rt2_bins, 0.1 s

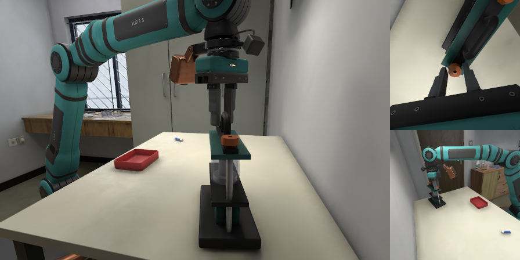R 860 -154 1021, 0 0 -100, -46 -89 0, 31. Camera 961 -565 1090, -36 91 -22, 93 36 -2

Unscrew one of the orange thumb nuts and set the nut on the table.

0 128 128 128 128 129 85 183
